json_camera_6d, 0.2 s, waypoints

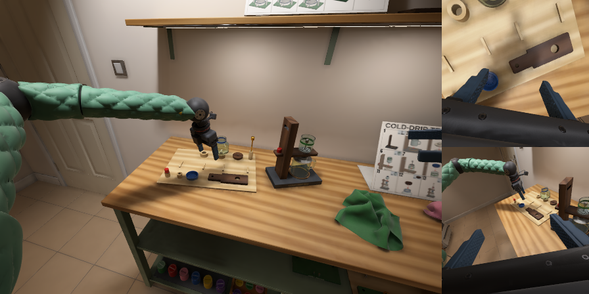R 408 -6 393, -80 -3 60, 56 -37 74, 110. L -54 24 825, 15 76 63, 72 36 -60, 86. Camera 600, 0 -86 -52
{"right": {"position": [0.408, -0.006, 0.393], "rotation": [-0.201, -0.928, -0.313, 0.562, -0.371, 0.740], "gripper": 0.110}, "left": {"position": [-0.054, 0.024, 0.825], "rotation": [0.681, -0.546, 0.489, 0.716, 0.357, -0.600], "gripper": 0.086}}

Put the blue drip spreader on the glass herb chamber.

{"right": {"position": [0.408, -0.006, 0.393], "rotation": [-0.201, -0.928, -0.313, 0.562, -0.371, 0.739], "gripper": 0.110}, "left": {"position": [-0.134, 0.070, 0.847], "rotation": [0.681, -0.544, 0.489, 0.716, 0.357, -0.600], "gripper": 0.086}}
